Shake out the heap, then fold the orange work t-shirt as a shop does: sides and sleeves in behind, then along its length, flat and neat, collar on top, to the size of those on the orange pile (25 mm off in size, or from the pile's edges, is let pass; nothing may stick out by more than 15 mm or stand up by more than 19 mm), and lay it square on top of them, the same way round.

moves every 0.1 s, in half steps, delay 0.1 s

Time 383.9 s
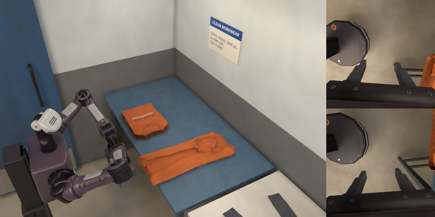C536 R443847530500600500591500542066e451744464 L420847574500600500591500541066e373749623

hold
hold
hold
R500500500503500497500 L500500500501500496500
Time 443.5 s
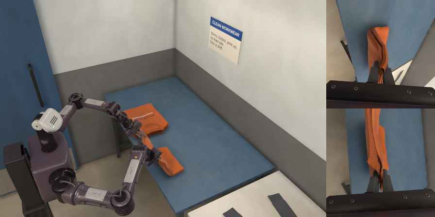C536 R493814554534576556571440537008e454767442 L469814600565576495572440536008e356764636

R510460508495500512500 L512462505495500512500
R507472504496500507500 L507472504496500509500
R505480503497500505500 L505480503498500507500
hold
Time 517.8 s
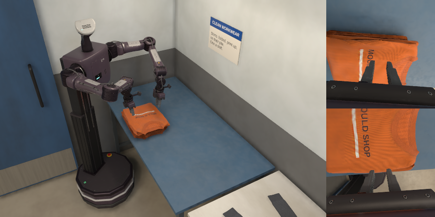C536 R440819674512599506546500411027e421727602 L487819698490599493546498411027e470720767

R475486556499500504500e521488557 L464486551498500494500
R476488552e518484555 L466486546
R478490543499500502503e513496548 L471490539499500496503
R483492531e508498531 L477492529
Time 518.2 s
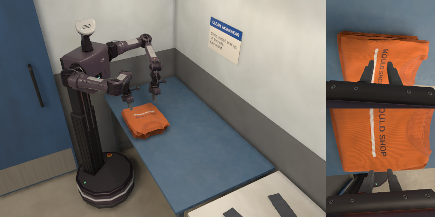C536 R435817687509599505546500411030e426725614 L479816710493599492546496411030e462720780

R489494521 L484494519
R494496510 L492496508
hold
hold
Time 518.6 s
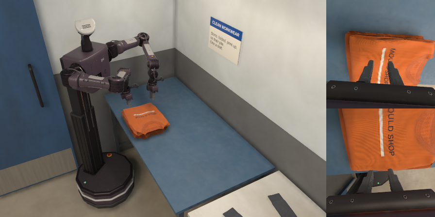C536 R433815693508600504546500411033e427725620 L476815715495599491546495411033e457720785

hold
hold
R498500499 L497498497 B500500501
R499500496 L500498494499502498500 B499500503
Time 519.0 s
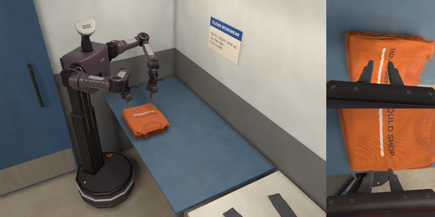C536 R433815692508600504546500411033e427725620 L476815715494599491546495411033e457720785

R500498492500502500500 L504498491 B498500505
R502498491500504500500 L503498487500502500500 B498500506
R503498489500504500500 L504498483500504500500 B497499508
R505500486500504500500 L508500481500504500500 B496499510
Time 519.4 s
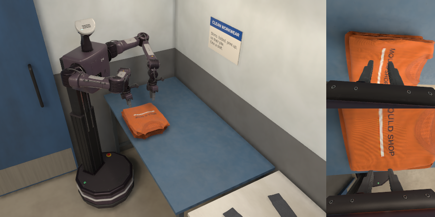C536 R433815692508600504546500411033e427725620 L476815715495599491546495411033e457720785

R504498484500504500500 L509498477500504500500 B496499511
R506498482500506500500 L510498475500506500500 B495499513
R508498481500506500500 L511498472500506500500 B495499515
R507500480500506500500 L513498470500506500500e524490467 B494499516
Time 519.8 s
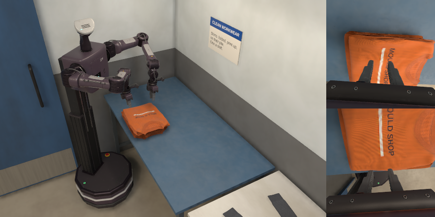C536 R433815692508600504545500411033e427725620 L476816715494599491546495411033e456720784

R509500477499506498500 L514498467499508498500e524492467 B494499517
R510498475499508498500 L516498465501508498500 B493499519
R510498475500508500500 L515498463502508499500 B493499520
R512498474500508500500 L517498461500508500500 B493499521
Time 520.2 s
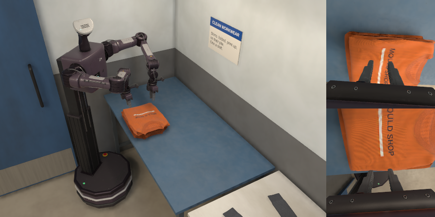C536 R433815692508600504546500411033e428725620 L476816715495600492546495411033e453718783

R511500472500510500500 L519498460500508500500 B493499521
R513500472500510500500 L520498458500508500500 B492499522
R513498470500508500500 L519498456500510500500 B491499523
R511498470500508500500 L519498456499510498500 B491498523
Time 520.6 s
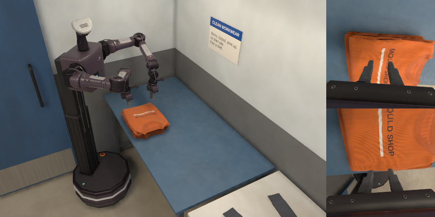C536 R434816692508600504545500411033e428725620 L477816714494600492546495411033e450718781

R511498470500510500500 L518498456499510498500 B492498523
R513498470500510500500 L519498454500510500500 B492499524
R515500469500510500500 L521498455500508500500 B492499524
R515500471500510500500e494492479 L522498457499508498500 B492498523
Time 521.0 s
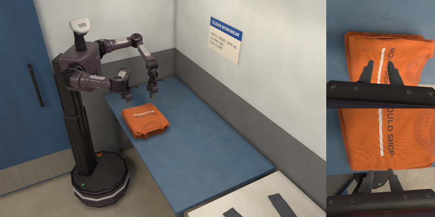C536 R433815692508600504546500411033e428724620 L476815714495600492545495411033e445719779

R513498470499510498500 L520498458499510498500 B492498523
R511498470499508498500 L518498456500510500500 B492499523
R509500471500508500500 L516498459500508500500 B492499522
R511498472500508500500 L519498460500508500500 B492499521
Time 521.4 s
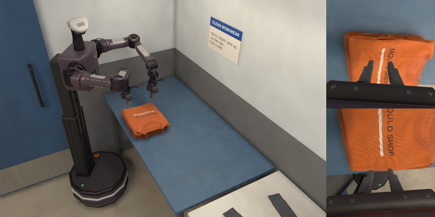C536 R433816692508600504546500411033e429723620 L477815714495600492545495411033e440719776

R512498474500508500500 L517498461500508500500 B492499520
R512500474500508500500 L515498463499508498500 B493499520
R510500477500508500500 L514498465499508498500 B494499519
R509498477500508500500 L515498469500506500500 B494499517
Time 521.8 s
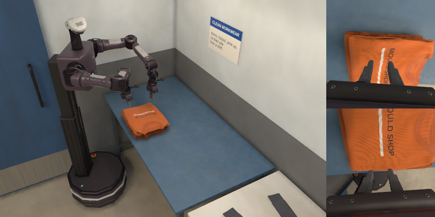C536 R433816692508600504546500411033e429723620 L476815714495600492545495411033e435719772

R507498480500506500500 L515498471500506500500 B494499515
R508498481500506500500 L511498472500506500500 B495499514
R506500484 L508498475500506500500 B496499513
R505500486500504500500 L507498480 B496499511
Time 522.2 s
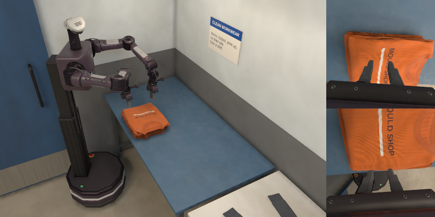C536 R433815692508600504545500411033e429723620 L477815714494599491545495411033e431719769

R503498489500504500500 L506500484499502498500 B496499509
R504498491499504498500 L505498486499504498500 B497500508
R502498491 L501498489 B498500506
L500498494 B499500504
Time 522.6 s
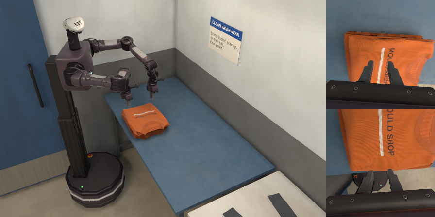C536 R433815692509600504545500411033e429722620 L476815714495599491545494411033e428720767

R499500498 L501500498
R499500498 L499498498
hold
hold
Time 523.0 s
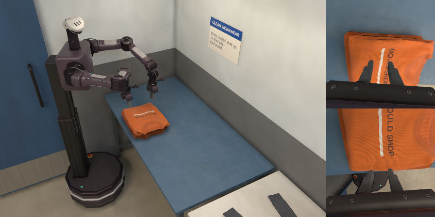C536 R433816692509600504546499411033e429722620 L477815714495599491546494411033e427720766

hold
R495502505 L493500506
R493506512498500501500 L490504511
R489508521496500499500 L489510520499500498500
R487512528496500499503 L484514525499500496503
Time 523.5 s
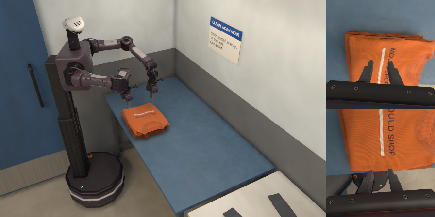C536 R433816693509600504546499411033e430723622 L476816715495599491546494411033e427720768

R484516535496500499500 L479516530
R483516538494500500500e506498563 L478516533498500499500
R481516538494500500500 L478518535497500497500
R483516539496500499500 L478518535499500496504
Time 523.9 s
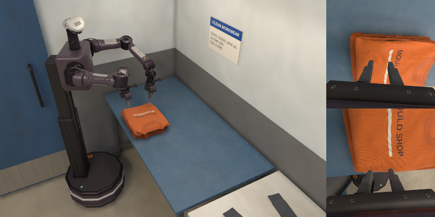C536 R430820700509600499546495411036e431724634 L472820722497599490545493411033e424721776

R483518538494500500500 L478518533499500496500
R482518536494500500500 L479518530
R484522535496502499500 L479522530499500498500
R486526533 L480526528
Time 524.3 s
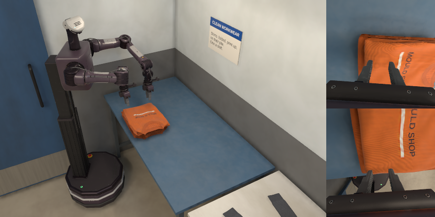C536 R426824709509599494546491412036e431727647 L468824729500599489545490411037e420723785

R486532526 L482532525
R490534523 L485534521
R491532521 L486532516
R490528517 L488526516
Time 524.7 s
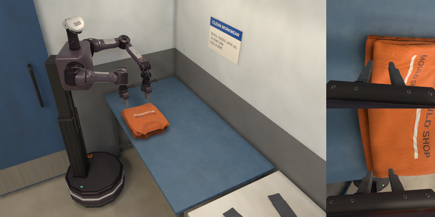C536 R424831716509599493545490411036e428732655 L464831735500599489545490411037e418726789

R491522513 L489520513
R494514508 L492514508
R497506503
L498500499
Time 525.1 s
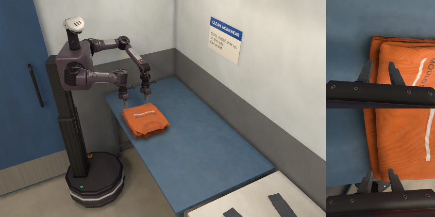C536 R423836720509599493545490411036e426736659 L462836738500599489545490411037e416729791

hold
hold
R498500499 L498500499
R498504499e498496509 L498504499
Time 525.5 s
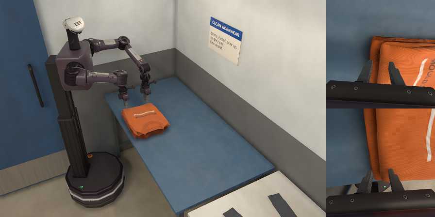C536 R423837720509599493545490411036e426736659 L462837739500599489545490411037e416729791

R497506497 L498506499
R499506496 L498508499
R499508496 L497508497
R499508498 L497506497
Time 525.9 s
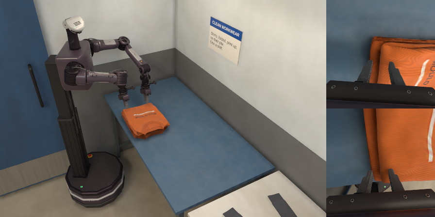C536 R423838720509599493545490411036e426736660 L462838739500599489545490411037e417730790

R498508499499498498500 L499506498
R498508499 L499506498498500499500
R498506499500500500500 L498506499
R497506497 L496506499
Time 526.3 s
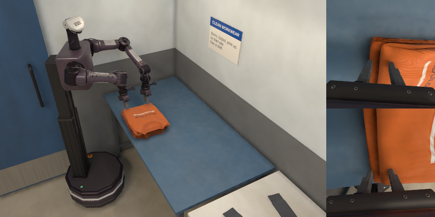C536 R423840720510599493546489412036e426737660 L463840739500599488545489411037e417731790

R497508497 L498508499
R499508496 L499508498
R499506498 L497506497
R499506498e497512503 L497506497
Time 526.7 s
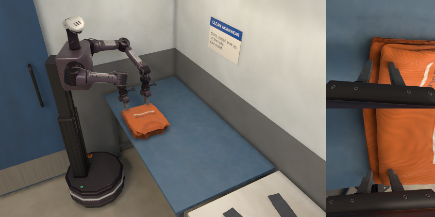C536 R423842719510599493546489412036e425738660 L462842739500599488545489412037e417732790

R497508497e497518495 L498506499
R497508497e495522497 L498506499
R499508498e496516499 L498508499
R499508496500500500500 L498508499
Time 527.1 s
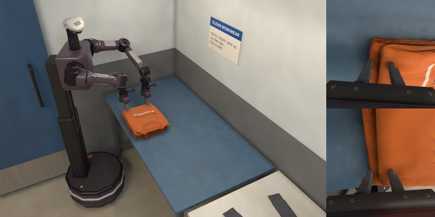C536 R423844719510599493546489412036e425741660 L462844739500599488545489412037e417733789

R497506497 L498506499
R498498499 L498498499
hold
hold
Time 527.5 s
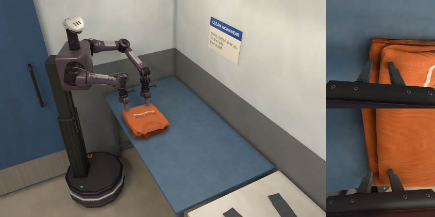C536 R423844719510599493545489412036e424742660 L462845738501599488545489412037e417733789

hold
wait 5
R499500496500500500497 L499500498500498500497
R498500494500500500494 L499500496500498500493
R500500494 L500500494
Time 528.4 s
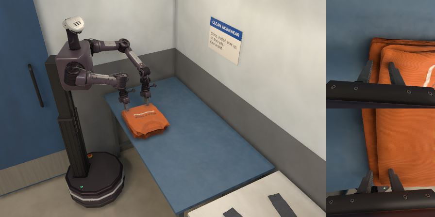C536 R423844719510599493546489412036e425742660 L462845738501599488546489412037e417733789

R500500494500500500490 L500500494502500499489
R500500494 L500500494
R500500494500500500496 L499500496500500500496
R500500494 L499498496
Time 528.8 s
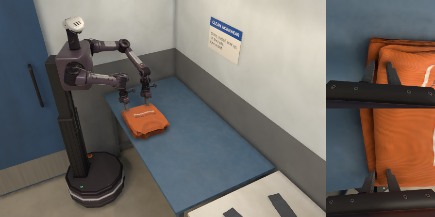C536 R423844719510599492545489412026e425742659 L463845738501599488546489412026e417734788

R498500494500500500493 L499500496501500502496
R500500494 L500500494
R500500494502500501497 L500500494500500500493
R500500494 L500498494
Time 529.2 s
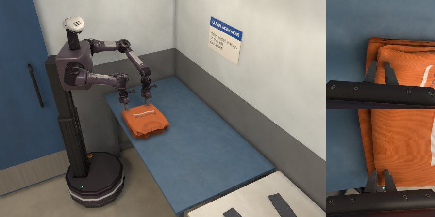C536 R424844718510599492545488412016e425742658 L463845737500599488546489412018e418734787

R500500494500500500496 L500500494500500500497
L500500494
R500500494500500500497 L500500494500500500497
L502500491
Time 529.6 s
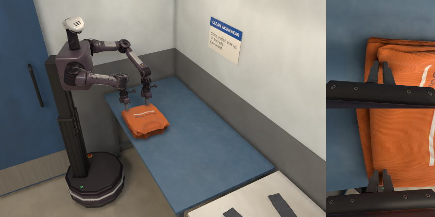C536 R424844717510599493545489412009e425741657 L463845736500599488546489412010e418734786

R500500494500500500503 L502500491499500498503
L500500492
hold
L498500494500502500500
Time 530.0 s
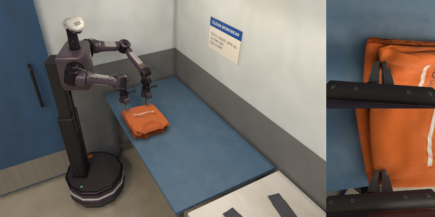C536 R424844716510599493546489412005e426741657 L464844736500599488546489412005e418734786

L499500496500502500497
R498502494500500500497
hold
R498498499 L498498499500500500508
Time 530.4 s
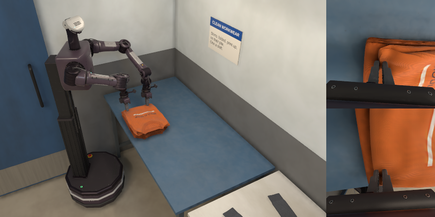C536 R424844716510599493546489412007e426741656 L464845736500599488546490412007e418734786

hold
R499500498500500500505
R499500496
hold
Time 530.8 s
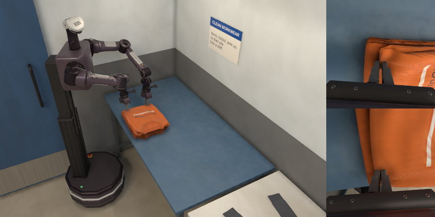C536 R424844716509599493546489412003e426741657 L464844736500599488546490412006e418734786

hold
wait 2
L498498499500500500504
L498494499500500500509
L498490499
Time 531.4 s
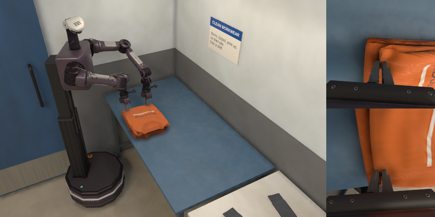C536 R424844716509599493546489412007e426741656 L464844736500599488546490412006e418734786

L498488501500500500516
L496486501502500499500
L496484501502500499506
L496482501502500501500
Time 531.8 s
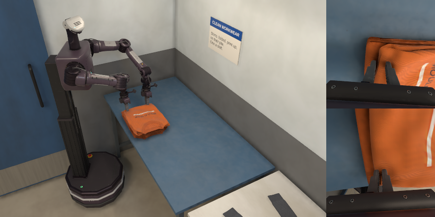C536 R424844716509599493546489412007e426741656 L464842736500599489546490412022e418732787

L496482501504500501505
L496484501504500501500
L498488501502500501511
L499492498
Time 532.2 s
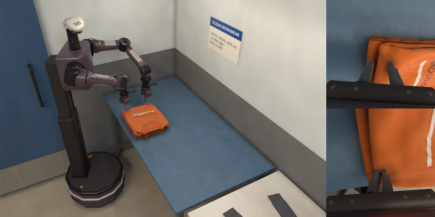C536 R424844716509599493546489412007e426741656 L463839736499600491546492411033e418731787

L499496496
hold
hold
hold
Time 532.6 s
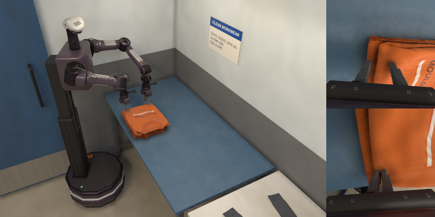C536 R424844716509599493546489412007e426741656 L464838736499600491546493411044e419730787

R498498499500500500503
R498496499500500500507
R498492501502500499500
R496488501502500499508
R496486501
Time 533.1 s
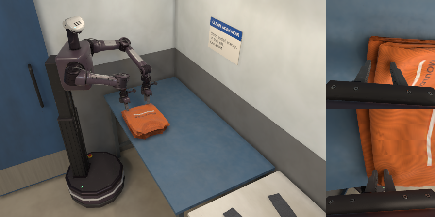C536 R424843717509599493546489412014e426741656 L464838736499600491546493411044e419730787

R496486501500500500507
R497484503499500498500 L498498499498500499500
R495484505498500499506
R495486503 L498500499498500499500
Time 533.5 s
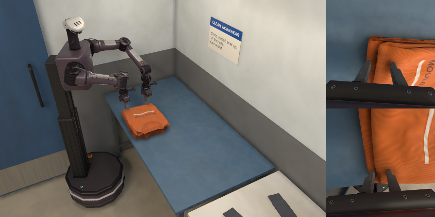C536 R424840717510599493546489412033e426740657 L464838736499600490546492411044e418730787

R496488501500500500511 L497500497498500499500
R498494499 L497500497
R498500499 L499502496
hold
